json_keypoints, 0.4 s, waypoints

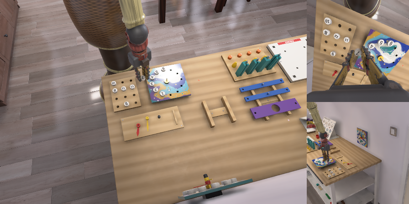R 363 -330 107, 0 -1 -100, 55 83 -1, 24. Base. Camera 617 -806 884, -18 41 -89, 94 34 -3
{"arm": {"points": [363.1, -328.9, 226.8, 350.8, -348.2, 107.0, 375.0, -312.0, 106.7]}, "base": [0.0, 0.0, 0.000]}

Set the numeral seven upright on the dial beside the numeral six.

{"arm": {"points": [459.5, -203.9, 215.9, 450.4, -219.2, 95.9, 469.7, -189.2, 95.9]}, "base": [-0.1, -0.2, 0.000]}
